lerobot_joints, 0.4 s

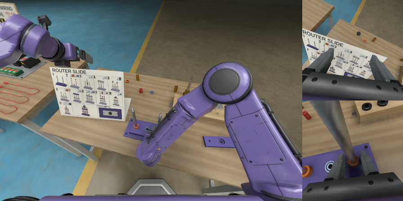R joints 117 -9 47 123 30 97 126, 407 -40 49, 73 -23 -64, -31 -95 0, 41. L joints 161 59 38 111 71 70 31, 573 311 371, 71 5 -71, 7 -100 0, 94. Torso joints 684. Base. Head 0 50. Camera 127 0 636, 64 0 -77, 0 -100 0
{"right_j1.pos": 116.7, "right_j2.pos": -8.5, "right_j3.pos": 46.9, "right_j4.pos": 123.2, "right_j5.pos": 30.5, "right_j6.pos": 96.7, "right_j7.pos": 126.5, "right_grip.pos": 44, "left_j1.pos": 160.9, "left_j2.pos": 58.6, "left_j3.pos": 37.7, "left_j4.pos": 111.4, "left_j5.pos": 70.7, "left_j6.pos": 70.3, "left_j7.pos": 30.6, "left_grip.pos": 100, "t1.pos": 684.0, "forward.pos": 0.0, "left.pos": 0.0, "turn_left.pos": 0.0, "pan.pos": -0.1, "tilt.pos": 50.0}

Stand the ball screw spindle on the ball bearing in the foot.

{"right_j1.pos": 117.3, "right_j2.pos": -8.8, "right_j3.pos": 47.9, "right_j4.pos": 124.0, "right_j5.pos": 31.1, "right_j6.pos": 97.7, "right_j7.pos": 126.4, "right_grip.pos": 45, "left_j1.pos": 161.0, "left_j2.pos": 58.6, "left_j3.pos": 37.7, "left_j4.pos": 111.4, "left_j5.pos": 70.8, "left_j6.pos": 70.3, "left_j7.pos": 30.6, "left_grip.pos": 100, "t1.pos": 684.0, "forward.pos": 0.0, "left.pos": 0.0, "turn_left.pos": 0.0, "pan.pos": -0.1, "tilt.pos": 50.0}
